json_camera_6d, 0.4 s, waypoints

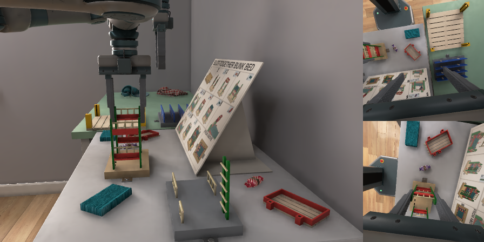R -144 -7 759, 0 97 23, 99 -3 13, 67. L -74 -198 996, 0 97 23, -13 -23 96, 128. Base. Camera 1085, 0 -97 -23
{"right": {"position": [-0.144, -0.007, 0.759], "rotation": [-0.134, -0.231, 0.964, 0.991, -0.030, 0.131], "gripper": 0.067}, "left": {"position": [-0.074, -0.198, 0.996], "rotation": [-0.991, 0.030, -0.127, -0.131, -0.230, 0.964], "gripper": 0.128}, "base": [0.000, 0.000, 0.000]}

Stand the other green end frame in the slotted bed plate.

{"right": {"position": [-0.145, 0.001, 0.760], "rotation": [-0.134, -0.230, 0.964, 0.991, -0.030, 0.131], "gripper": 0.061}, "left": {"position": [-0.074, -0.198, 0.996], "rotation": [-0.991, 0.030, -0.128, -0.131, -0.231, 0.964], "gripper": 0.128}, "base": [0.000, 0.000, 0.000]}
